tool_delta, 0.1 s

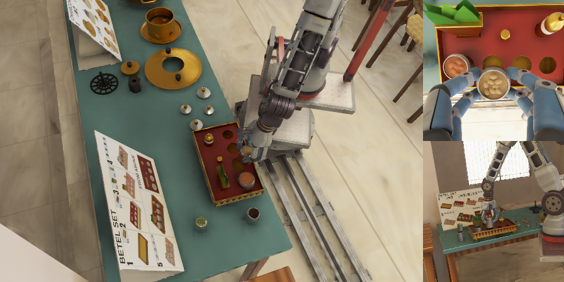R 156 991 588, -25 97 -8, -29 0 96, 37, tips 19 -26 146, 18 27 146, -18 25 146, -18 -24 146. Base. Camera 1105, 3 84 54, 100 -3 0

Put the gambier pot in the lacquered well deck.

R516499518500500500485t500510497i500485496m500487496r500514496 B500500500
